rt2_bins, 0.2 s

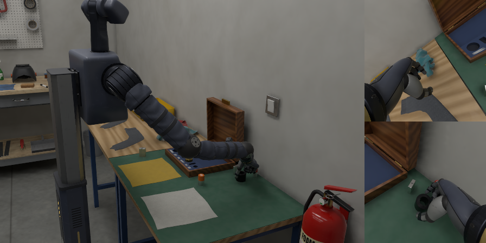R 646 -214 856, -10 33 -94, 96 28 0, 40, tips 15 9 124, 15 84 125, 6 44 74, -10 40 66, -21 39 60. L 410 400 1007, 0 0 -100, -100 0 0, 26, tips 15 -19 124, 15 -75 125, 6 -44 74, -10 -40 66, -21 -39 60. Camera -332 -1385 1607, 46 83 -31, 88 -48 1

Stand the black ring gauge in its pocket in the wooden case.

0 128 128 128 128 128 128 161 128 133 128 128 124 128 128 128 128 128 128 128 128 128 128 128 128 128 128 128 128 188 128 128 128 128 128 128 128 128 128 128 128 128 128 128 128
